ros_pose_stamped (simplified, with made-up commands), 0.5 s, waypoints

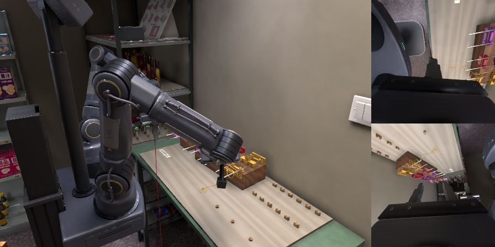R 368 -318 1081, 37 70 -62, -89 46 -1, 50. L 307 46 1034, 7 0 -100, 98 -16 7, 0. Base. Camera -88 -937 1522, 45 81 -37, 87 -49 -2
right_pose: {position: {x: 0.3681, y: -0.3177, z: 1.0815}, orientation: {x: -0.469, y: 0.768, z: 0.224, w: 0.375}}
right_gripper: {position: 0.0497}
left_pose: {position: {x: 0.3073, y: 0.0465, z: 1.0344}, orientation: {x: 0.761, y: 0.648, z: 0.026, w: 0.023}}
left_gripper: {position: 0.0000}
base: {forward: 0.0000, left: 0.0000, turn_left: 0.000}

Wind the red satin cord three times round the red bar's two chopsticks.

right_pose: {position: {x: 0.3683, y: -0.3176, z: 1.0815}, orientation: {x: -0.469, y: 0.768, z: 0.225, w: 0.375}}
left_pose: {position: {x: 0.3074, y: 0.0462, z: 1.0344}, orientation: {x: 0.761, y: 0.648, z: 0.026, w: 0.022}}
